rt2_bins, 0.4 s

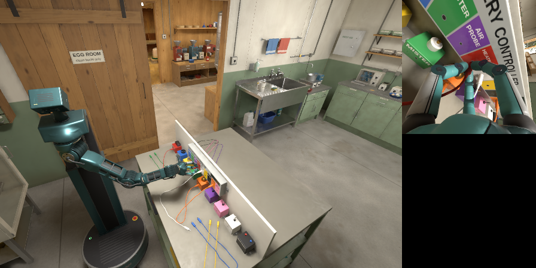R 279 651 1022, 2 93 -36, 87 16 46, 7, tips 0 -11 151, 12 7 151, -10 6 151. Base. Camera 1101 194 1943, -71 43 -56, 50 87 3

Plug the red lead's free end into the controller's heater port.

0 128 129 128 128 128 128 196 128 134 122 121 124 118 134 125 118 128 128 128
